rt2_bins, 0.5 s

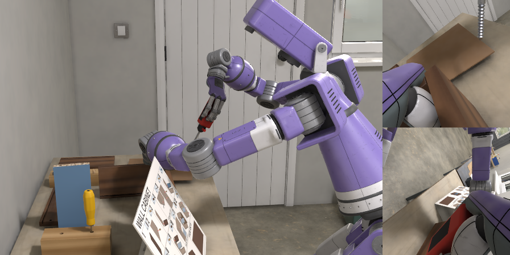R 455 -37 283, 33 25 -91, -64 77 -2, 36, tips 13 21 124, 17 71 125, 2 72 125, -15 65 121. L 615 70 40, 1 -2 -100, -48 87 -2, 10, tips 16 -32 124, 20 -57 125, 4 -57 123, -12 -55 121. Base. Camera -242 1607 791, 40 -87 -29, -91 -42 -1

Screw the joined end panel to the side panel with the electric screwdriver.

0 136 133 121 129 126 130 201 128 128 128 128 128 128 128 128 128 128 128 128 128 128 128 128 128 128 255 128 128 128 128 128 128 128 128 128 128 128 128 128 128 128
